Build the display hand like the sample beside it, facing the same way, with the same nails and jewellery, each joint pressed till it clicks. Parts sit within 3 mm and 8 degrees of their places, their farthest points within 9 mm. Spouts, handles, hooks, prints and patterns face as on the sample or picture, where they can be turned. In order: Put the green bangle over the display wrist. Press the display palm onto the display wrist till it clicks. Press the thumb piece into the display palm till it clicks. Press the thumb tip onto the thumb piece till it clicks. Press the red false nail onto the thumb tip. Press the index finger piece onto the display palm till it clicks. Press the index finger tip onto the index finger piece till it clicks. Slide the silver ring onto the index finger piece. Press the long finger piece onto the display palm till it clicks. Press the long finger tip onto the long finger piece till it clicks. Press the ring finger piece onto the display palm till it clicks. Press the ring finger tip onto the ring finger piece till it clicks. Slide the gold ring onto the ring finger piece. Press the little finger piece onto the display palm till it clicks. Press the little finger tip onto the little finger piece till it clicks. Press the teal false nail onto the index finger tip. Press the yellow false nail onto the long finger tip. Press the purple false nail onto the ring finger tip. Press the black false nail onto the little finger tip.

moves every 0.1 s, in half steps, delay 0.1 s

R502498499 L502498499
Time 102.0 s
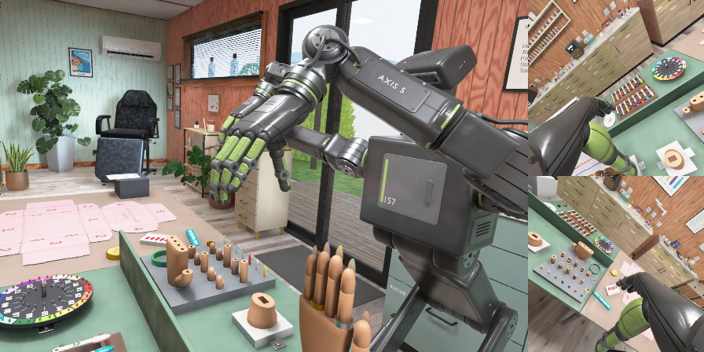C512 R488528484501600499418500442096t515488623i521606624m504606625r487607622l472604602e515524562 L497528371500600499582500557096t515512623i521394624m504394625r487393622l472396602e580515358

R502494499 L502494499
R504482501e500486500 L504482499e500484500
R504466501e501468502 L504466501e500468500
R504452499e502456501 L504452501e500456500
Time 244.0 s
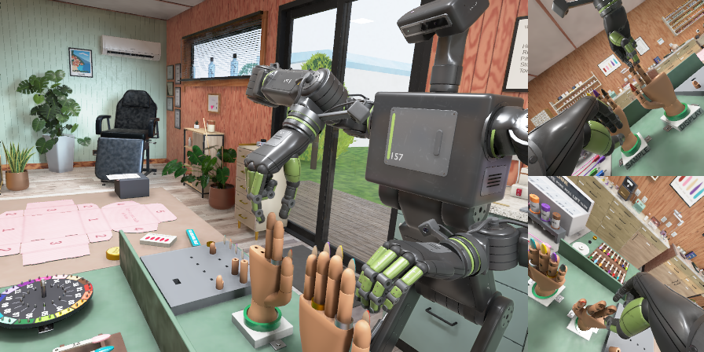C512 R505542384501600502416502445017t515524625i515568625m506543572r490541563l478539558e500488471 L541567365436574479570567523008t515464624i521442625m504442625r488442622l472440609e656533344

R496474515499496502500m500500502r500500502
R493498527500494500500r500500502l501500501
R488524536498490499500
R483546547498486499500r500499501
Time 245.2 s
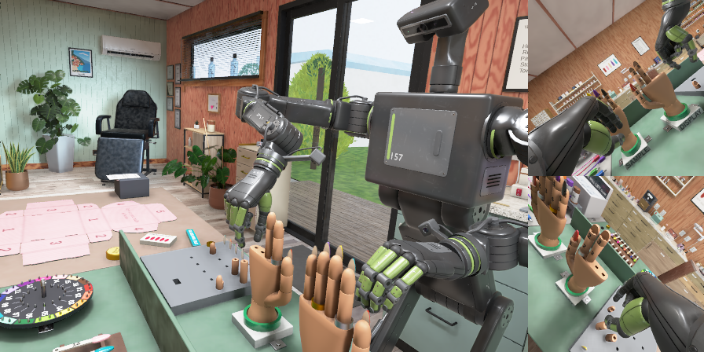C512 R495567411500600500435500424016t515525624i515568625m507543574r490540566l479539559e490501502 L541567365436574479570567523008t515464624i521442625m504442625r488442622l472440609e656533344

R490550530500492500500
R495548517e499520512
R498546508500498500500
R502536501
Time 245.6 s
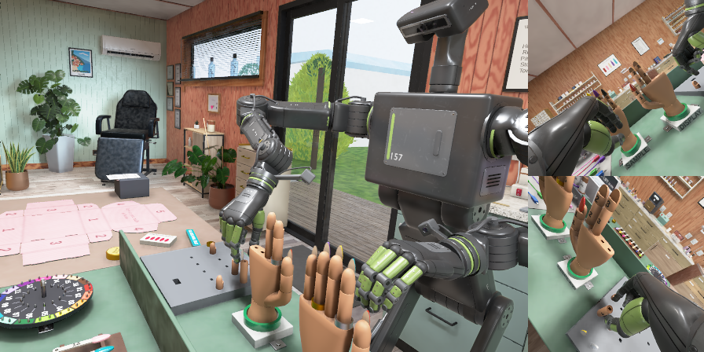C512 R493579417500600500439500421016t515525624i515568625m507543574r490540566l479539559e490508509 L541567365436574479570567523008t515464624i521442625m504442625r488442622l472440609e656533344

R502524501
R502510501
hold
hold
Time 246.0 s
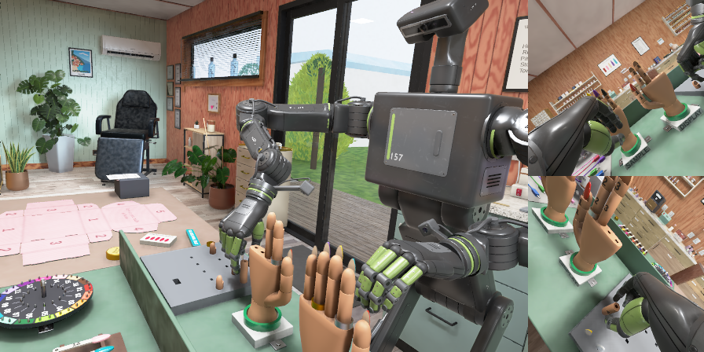C512 R493583417500600500439500421016t515525624i515568625m507543574r490540566l479539559e490510508 L541567365436574479570567523008t515464624i521442625m504442625r488442622l472440609e656533344

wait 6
Rt500505500i501495500
hold
Rt500505500i500495500
Rt500504500i500495500
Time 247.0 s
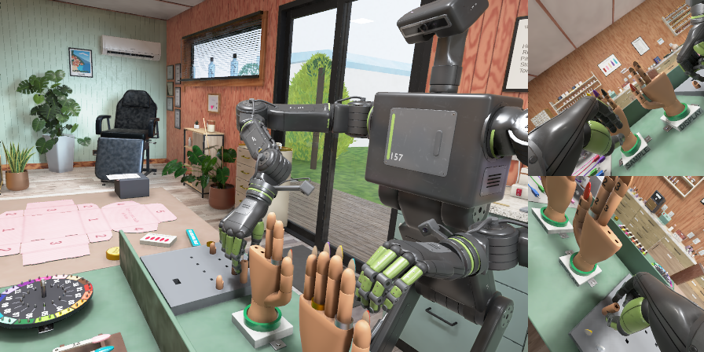C512 R493583417500600500439500421009t515529624i516564625m507543574r490540566l479539559e490510508 L541567365436574479570567523008t515464624i521442625m504442625r488442622l472440609e656533344

Rt500504500i500495500
Rt500504500i501494500
Rt500502499i500498499
Rt500506498i501494498m500500499r500500499l500500499
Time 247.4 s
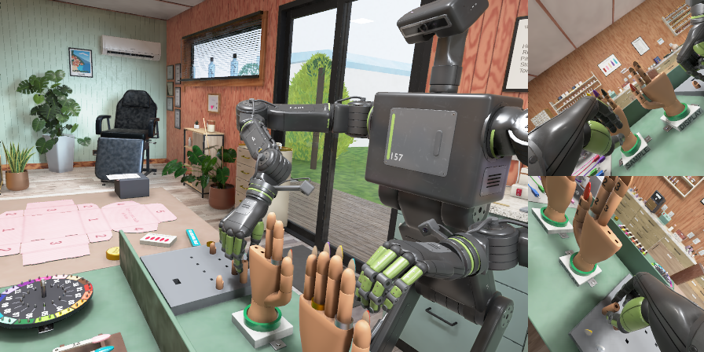C512 R493583417500600500439500421005t515532625i516560626m507543574r490540566l479539559e490510508 L541567365436574479570567523008t515464624i521442625m504442625r488442622l472440609e656533344

Rt501510496i502490496m500500497r500500497l500500497
Rt501512496i502489496
R502492501t501511497m500500497r500500497l501501497
R503480503m500500497r500500497
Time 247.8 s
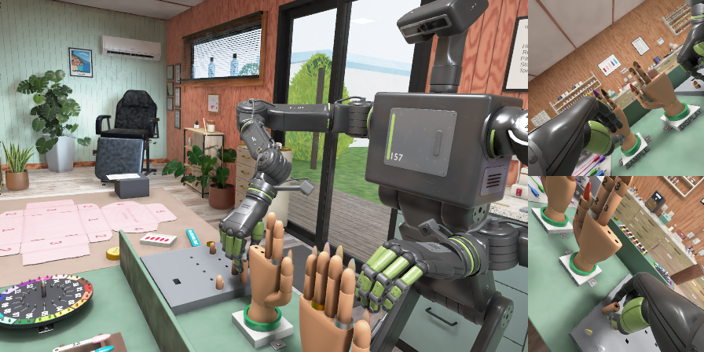C512 R493583417500600500439500421003t515533624i516559625m507543572r490540563l479539557e490510508 L541567365436574479570567523008t515464624i521442625m504442625r488442622l472440609e656533344

R502460501m500500497l501501498
R502438499m500500497r500500497l500500498
R504418491e501454498
R507406481m500500497r500501497l500500498e502448486
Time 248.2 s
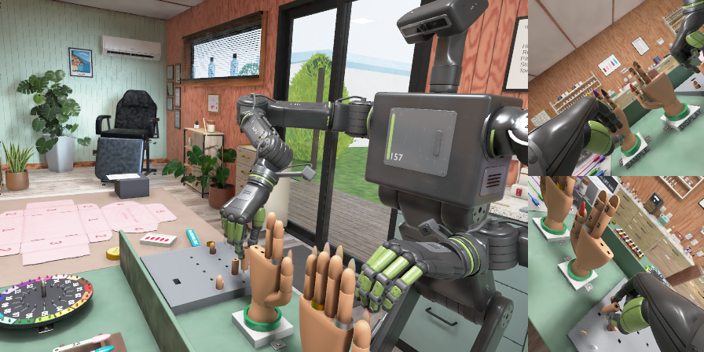C512 R494573416500600500439500421003t515533624i516559625m507544568r490540560l479540554e490506509 L541567365436574479570567523008t515464624i521442625m504442625r488442622l472440609e656533344

R513404466e503446474
R517410451i501490497m500500497l500501498e505450456
R521422437
R524432424t502511497m500501498r499501499l500501499
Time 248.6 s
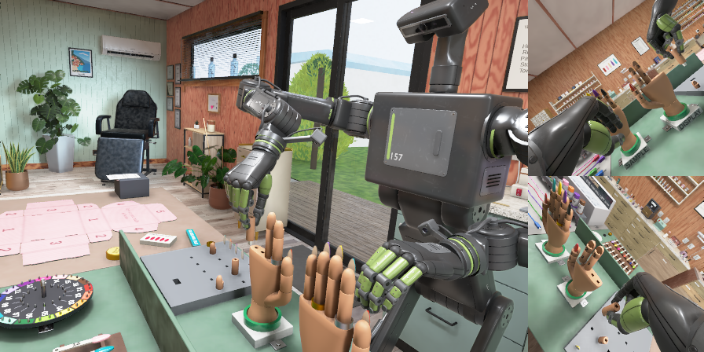C512 R496554407500600500439500421003t515533624i516559625m507544565r490541557l478541552e491495504 L541567365436574479570567523008t515464624i521442625m504442625r488442622l472440609e656533344

R526452426
R523468436
R517484451m500501499r500502499
R511504468
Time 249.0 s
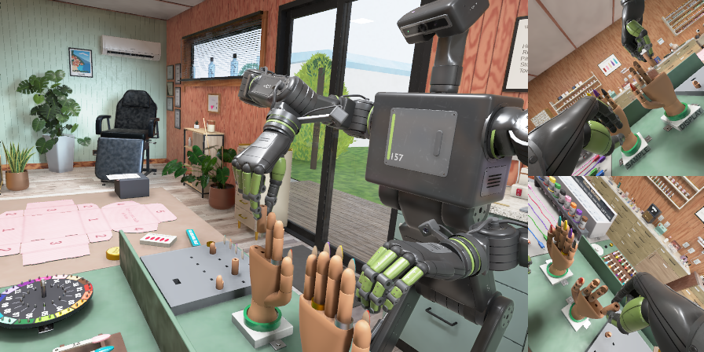C512 R501545392500600501439501421004t516533624i516559625m507545563r490542556l478541551e494490488 L541567364436574479570567523008t515464624i521442625m504442625r488442622l472440609e656533344

R507518483e504508476
R503522495e501508490
R499514502e501502496
R501506504e500502500
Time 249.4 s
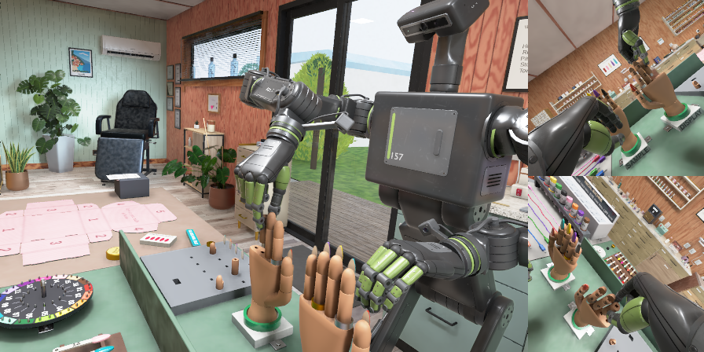C512 R502549388500600501439501421004t516533624i516559625m507545563r490543556l478541551e495491483 L541567365436574479570567523008t515464624i521442625m504442625r488442622l472440609e656533344

hold
hold
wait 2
R499500504498502499500
R499502504
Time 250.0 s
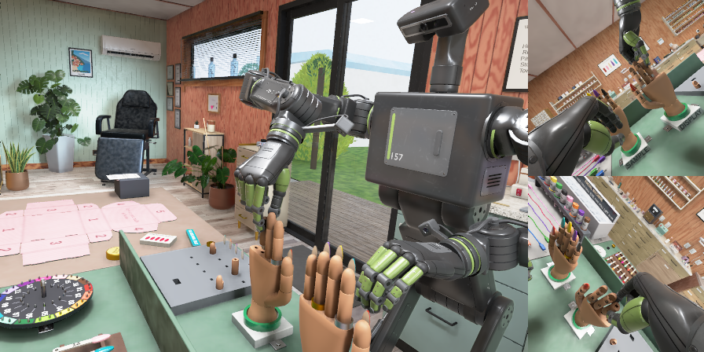C512 R503549388500600500439500421004t516533624i516559625m507545563r490543556l478541551e495491483 L541567365436574479570567523008t515464624i521442625m504442625r488442622l472440609e656533344

R499502504
R499500504498500499500
hold
R501498504
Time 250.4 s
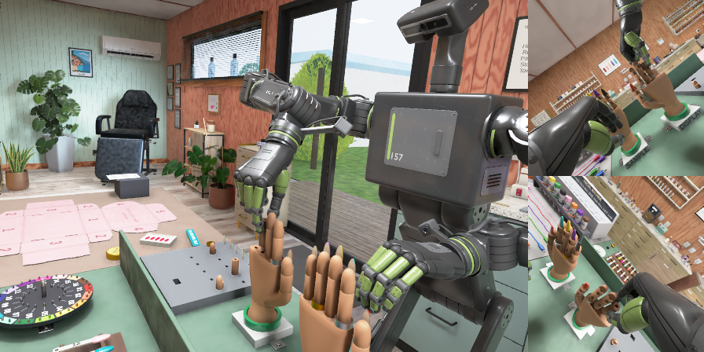C512 R502550389501600499438500421004t516533624i516559625m507545563r490543556l478541551e495492483 L541567365436574479570567523008t515464624i521442625m504442625r488442622l472440609e656533344

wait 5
R501498504
hold
hold
hold
R499498504499502502500
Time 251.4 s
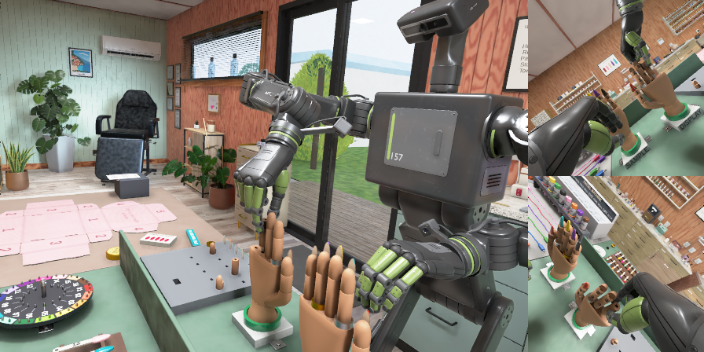C512 R502550389501600499438500421004t516533624i516559625m507545563r490543556l478541551e495492484 L541567365436574479570567523008t515464624i521442625m504442625r488442622l472440609e656533344

hold
R501500502
R501504502
R501506502498502499500
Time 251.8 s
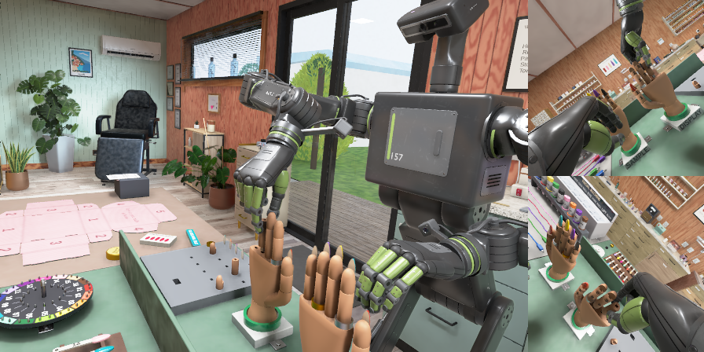C512 R502550389500600499438499422004t516533624i516559625m507545563r490543556l478541551e495492483 L541567365436574479570567523008t515464624i521442625m504442625r488442622l472440609e656533344

R501506504
R499504504
hold
hold
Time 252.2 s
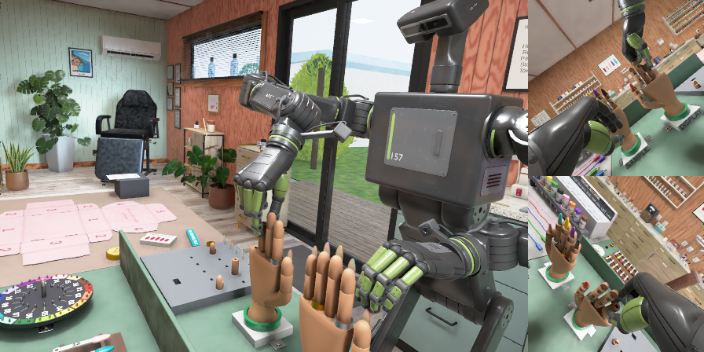C512 R502552389500600498437498422004t516533624i516559625m507545563r490543556l478541551e494493483 L541567365436574479570567523008t515464624i521442625m504442625r488442622l472440609e656533344

hold
R501504502t502519494i503481493m500499501r500500501
R501510504500502500500t504529488i506471486
R500520506t504531486i507469484
R502524507t504532485i507468483
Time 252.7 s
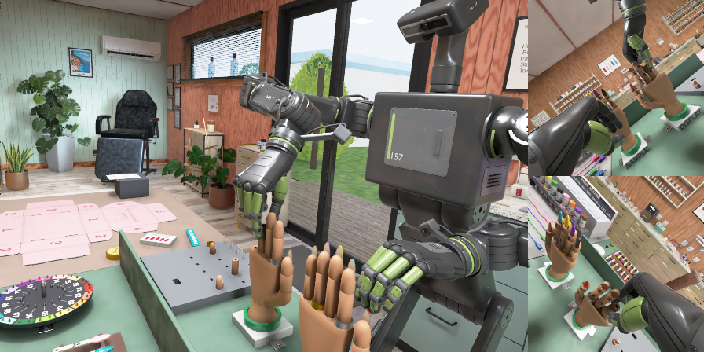C512 R502553389500600498437498423003t516534624i516559625m507545563r490543557l478541551e494494483 L541567365436574479570567523008t515464624i521442625m504442625r488442622l472440609e656533344

R502530509m500501499r500500499
R499538510
Rt503531486
hold
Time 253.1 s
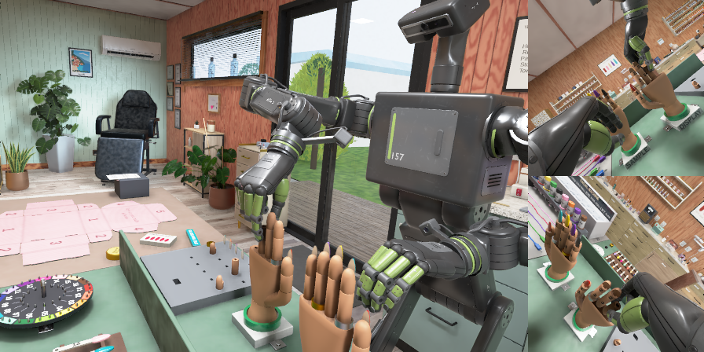C512 R502554389499600496436496423002t516535623i516559625m507545563r490543556l478541551e494495484 L542566365436574479570567523008t515464624i521442625m504442625r488442622l472440609e656533344

hold
R498518506t501516495i503483494
R499502502t501500500i500500501
R499500502t500498500i500502500
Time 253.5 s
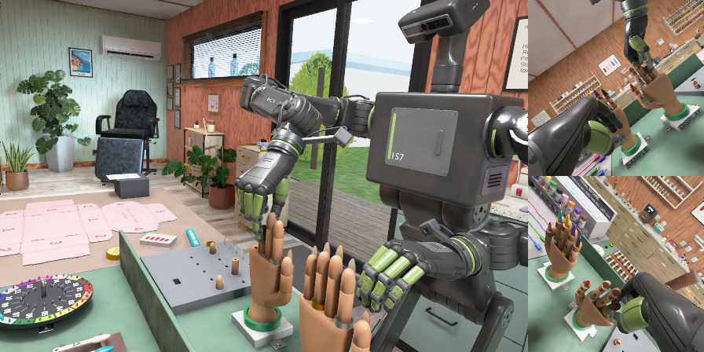C512 R502553389499600497436497423003t515535624i516560625m507545563r490543556l478541551e494495484 L542567365436574479570567523008t515464624i521442625m504442625r488442622l472440609e656533344

Rt500497500i499504500
Rt500494500i500507499m500500502r500499502l500499501
Rt500493500m500497504r500500504l501497503
Rt500495500i500503500m500497506r500499503l501498505
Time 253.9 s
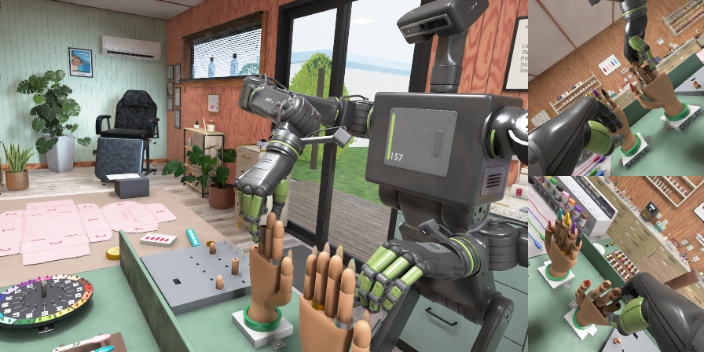C512 R502554389500600498436499423011t516529624i515566625m507545564r490542557l478541552e494495483 L541567365436574479570567523008t515464624i521442625m504442625r488442622l472440609e656533344

Rm499499508r500498506l500499503
R501494502t500501500m499501508r500498507l500500505
R501484502t500506500i500496499m499501504r500499504e502486499
R499472504t500499501i500499500m500501502r500500502
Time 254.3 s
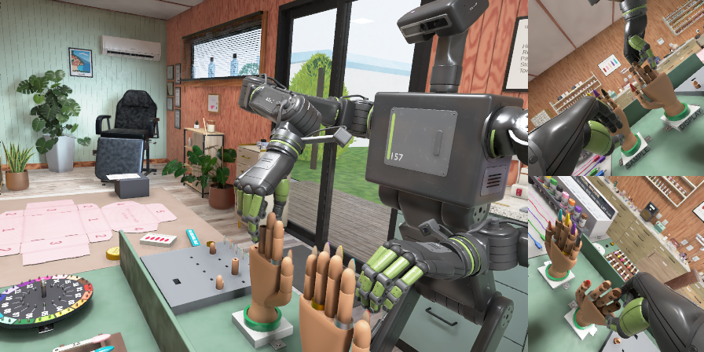C512 R502553389500600498436499423014t516527624i515568625m506543573r490540565l478539558e494495483 L541567365436574479570567523008t515464624i521442625m504442625r488442622l472440609e656533344

R498462508t500499500m500500501r500500501
R494460513500502500500
R489478526500504500500
R483504541500506500500
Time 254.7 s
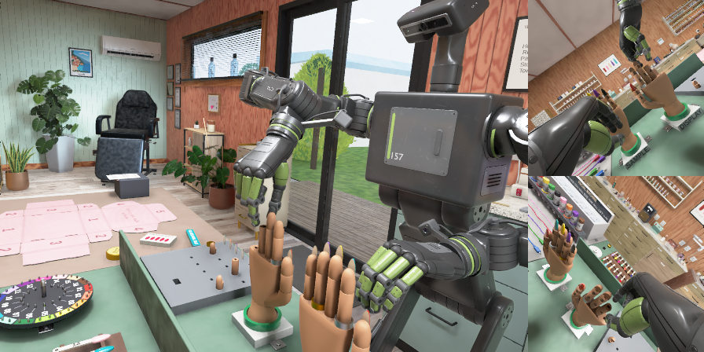C512 R501546391500600498436498423013t515527624i515567626m506543574r490540566l479539559e494490485 L541567365436574479570567523008t515464624i521442625m504442625r488442622l472440609e656533344

R474524559500508500500
R467536572500510500500e488514561
R463542579500510500500
R462542581502512501500
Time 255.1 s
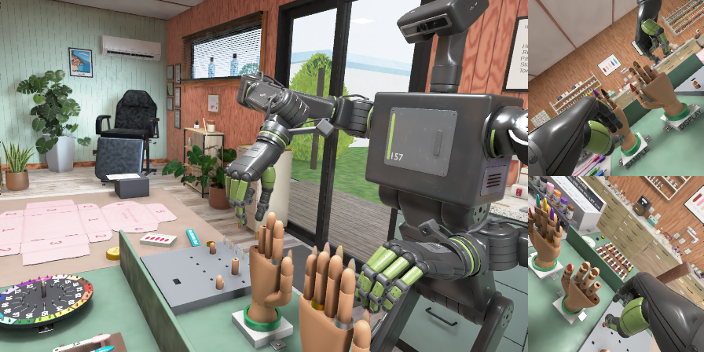C512 R495552403499600498431498428013t515527624i515567626m506543574r490540566l479539559e492492495 L541567365436574479570567523008t515464624i521442625m504442625r488442622l472440609e656533344

R462542583502512499500
R461544583501512498500e499524572
R461544583500512500500e504522571
R461544583502512501500e507520574
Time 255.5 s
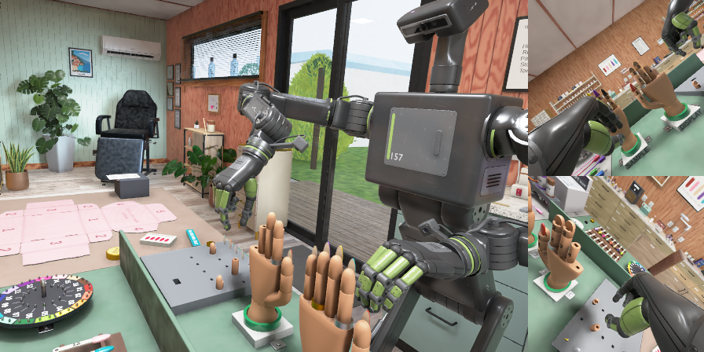C512 R486562421500600499425499434013t515527624i515567626m506543574r490540566l479539559e491498511 L541566365436574479570567523008t515464624i521442625m504442625r488442622l472440609e656533344

R462544581502512501500e511522569
R460542580500512500500e515522568
R463540579500512500500
R466538574500510500500
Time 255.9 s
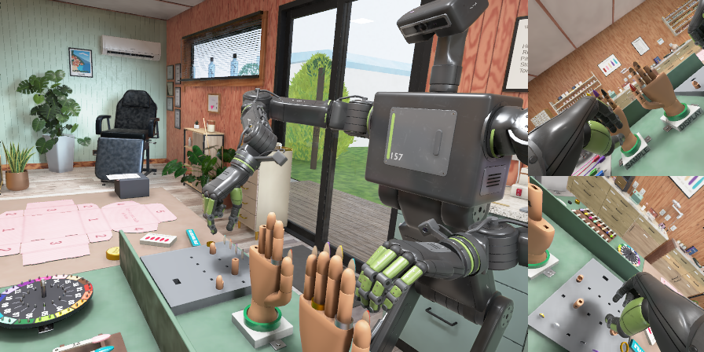C512 R478571438500600499419499441013t515527624i515567626m506543574r490540566l479539559e493502527 L541567365436574479570567523008t515464624i521442625m504442625r488442622l472440609e656533344

R474534557500508500500
R482534539502506501500
R491538520502504501500
R497542510
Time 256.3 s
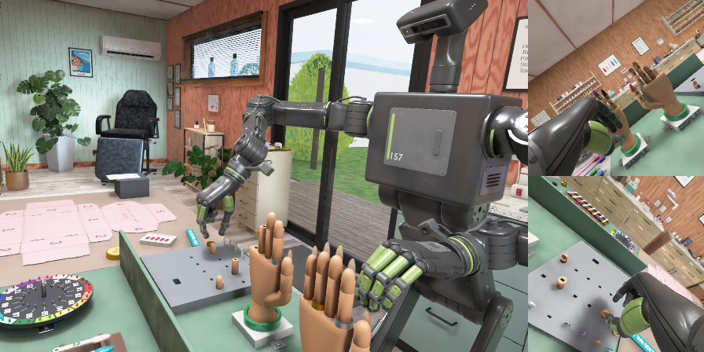C512 R472579449500600500416500446013t515527624i515567626m506543574r490540566l479539559e497506536 L541566365436574479570567523008t515464624i521442625m504442625r488442622l472440609e656533344

R501536502
R502524501
R502510501
hold
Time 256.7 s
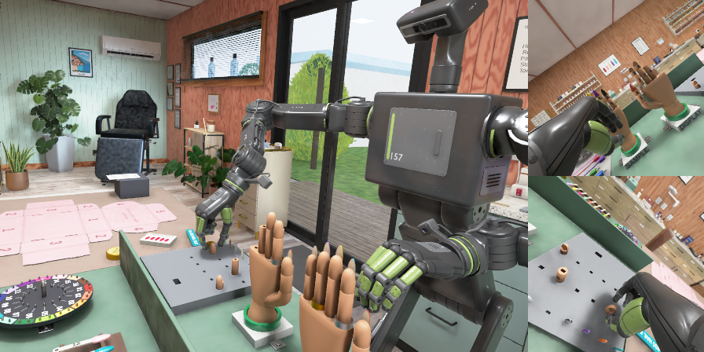C512 R472587449500600500416500446013t515527624i515567626m506543574r490540566l479539559e496510536 L541567365436574479570567523008t515464624i521442625m504442625r488442622l472440609e656533344

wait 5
R501498498
hold
hold
hold
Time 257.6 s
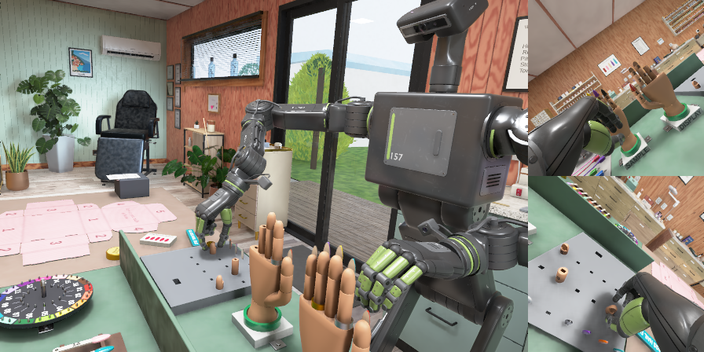C512 R472587449500600500416500446013t515527624i515567626m506543574r490540566l479539559e496510535 L541567365436574479570567523008t515464624i521442625m504442625r488442622l472440609e656533344

Rt500504501i500495500
hold
R500496500t499504500i500494500
Rt499506500i500494500
Ri501494500
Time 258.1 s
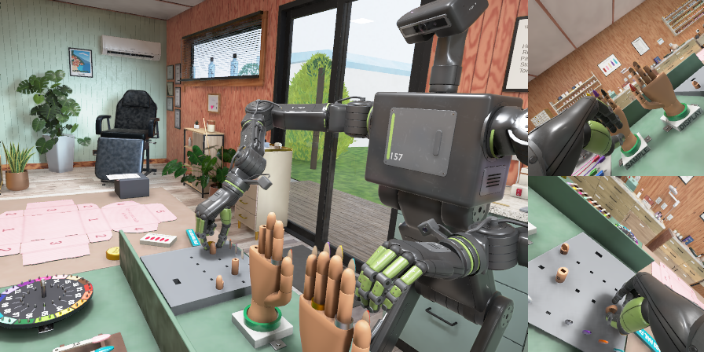C512 R472587449500600500416500446007t515530625i516562626m506543574r490540566l479539559e496510535 L541567365436574479570567523008t515464624i521442625m504442625r488442622l472440609e656533344

Rt500505500i501494500
Rt500502499i500497499
Rt501506498i501494498m500500499r500500499
Rt501510496i501490496m500500497r500500497l501500497
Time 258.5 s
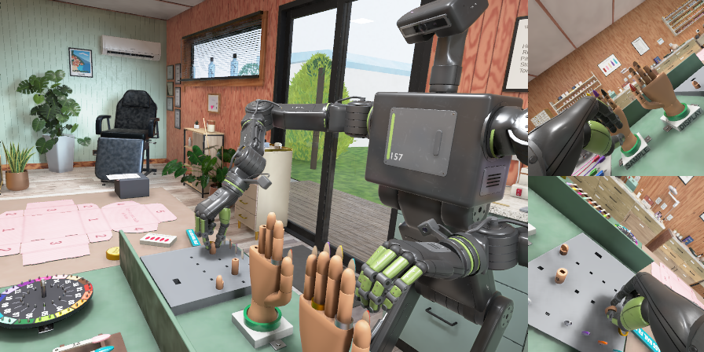C512 R472586449500600500416500446001t515534625i516557626m506543574r490540566l479539559e496510535 L541567365436574479570567523008t515464624i521442625m504442625r488442622l472440609e656533344

Rt501510497
R501492502t501510497i502490496m500500497r500500497
R502480501m500500497r500500497l501501497e499484502
R505464497m500500497r500500497
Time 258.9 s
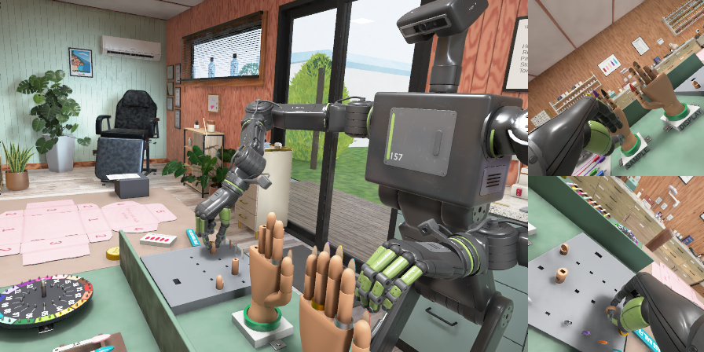C512 R472586449500600500416500446000t515535624i516555625m506544571r490540563l479539556e496509535 L541567365436574479570567523008t515464624i521442625m504442625r488442622l472440609e656533344

R507450489i501491497m500500497r500500497
R515446475m500500497r500500497l500500498
R524448457
R530448440499500502500m500500497r500501498l500501498
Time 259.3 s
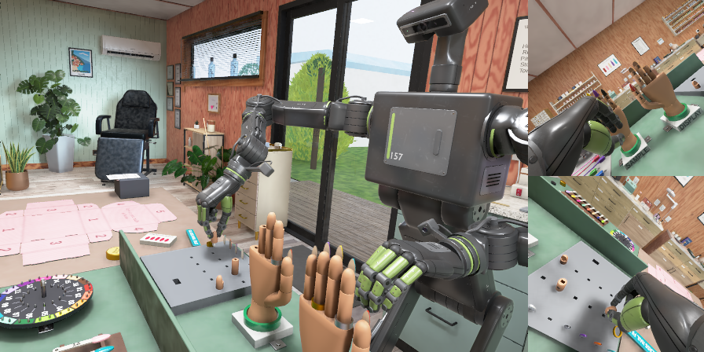C512 R473577447500600500416500446000t515536624i516556625m506544568r491540559l479540553e496506535 L541567365436574479570567523008t515464624i521442625m504442625r488442622l472440609e656533344

R538444427e481476433
R542440420m500500497r499501499l500501499e482468421
R542440420e486466422
R542440418498500501500m500501498r499501499l499501499e491468417
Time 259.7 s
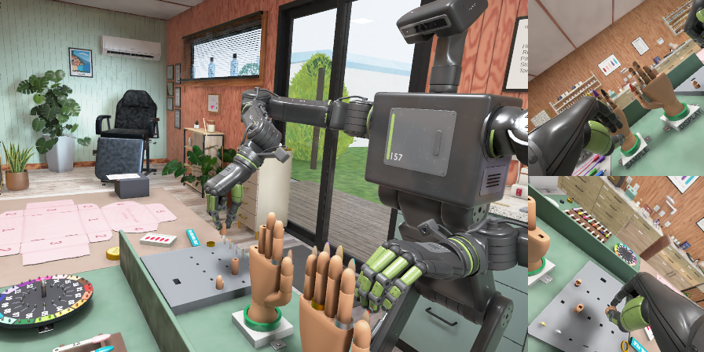C512 R480566432499600500416499446000t515536624i516556625m506544564r490541557l479541551e492501521 L541567365437574479570567523008t515464624i521442625m504442625r488442622l472440609e656533344

R542442420e497468418
R542440420498498501500
R541440422r500502499
R541438422499500502500
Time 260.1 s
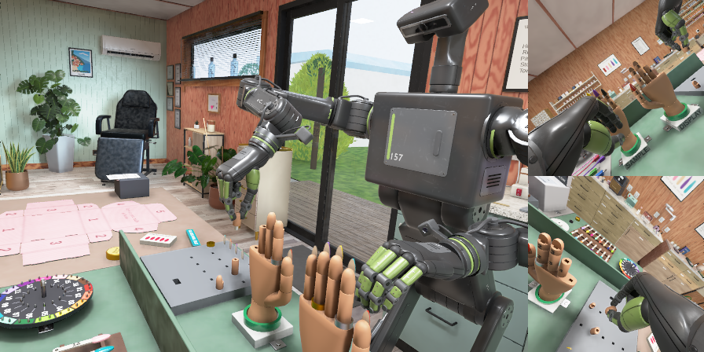C512 R489553414498600498416498446000t515536624i516556625m506545563r490542557l478542551e491494503 L541567365436574479570567523008t515464624i521442625m504442625r488442622l472440609e656533344

R541440422499500502500
R538444427498500501500e522470423
R533454438498500501500e523472436
R525468453
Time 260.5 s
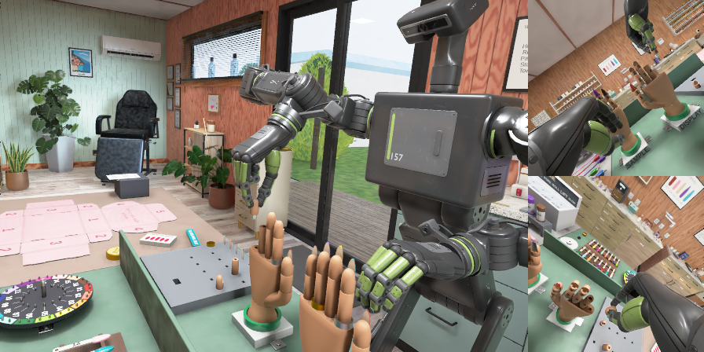C512 R498541397497600498416497446000t515536624i516556625m506545563r490543556l478542551e495488486 L541567364436574479570567523008t515464624i521442625m504442625r488442622l472440609e656533344

R518492470
R508510484
R503518495
R501514502
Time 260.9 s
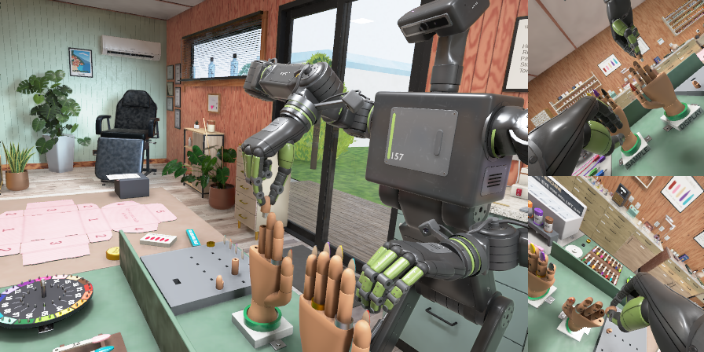C512 R502539389497600498416496446000t515536624i516556625m506545563r490543556l478542550e498486477 L541567365436574479570567523008t515464624i521442625m504442625r488442622l472440609e656533344

hold
hold
hold
hold
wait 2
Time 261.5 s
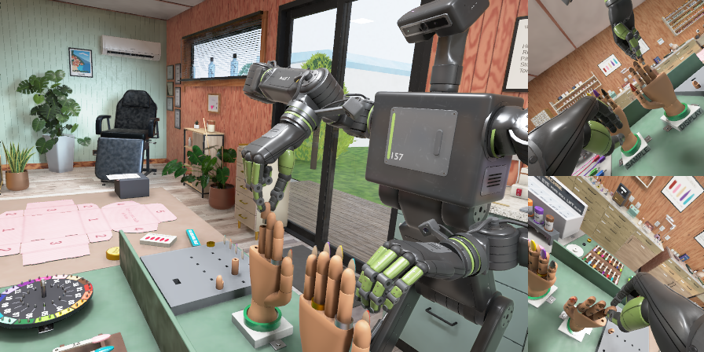C512 R502541389497600497416496446000t515536624i516556625m506545563r490543556l478542550e498487477 L541567365436574479570567523008t515464624i521442625m504442625r488442622l472440609e656533344

hold
R499498504
R498498506
hold
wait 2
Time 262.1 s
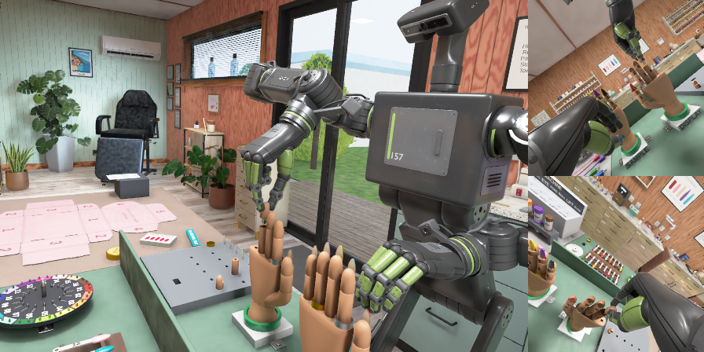C512 R502541389497600497416496446000t515536624i516556625m506545563r490543556l478542550e498487477 L541567365436574479570567523008t515464624i521442625m504442625r488442622l472440609e656533344

R499500502
R500500500502500499500
R500500500503500497500
R499498502503500497500
R499500502501500496500
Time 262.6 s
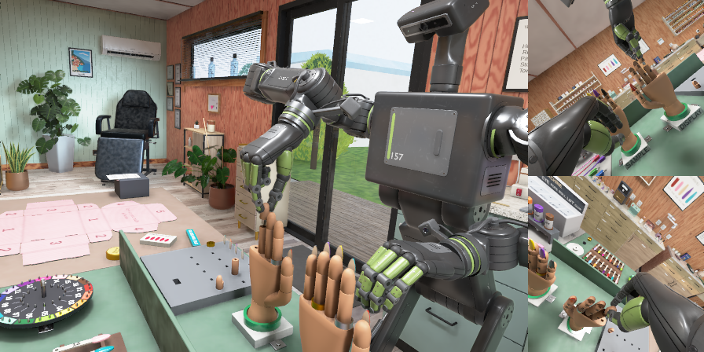C512 R502541389498600499416498446000t515536624i516556625m506545563r490543556l478542550e498487477 L541567365436574479570567523008t515464624i521442625m504442625r488442622l472440609e656533344

R499500502501500496500
hold
hold
hold
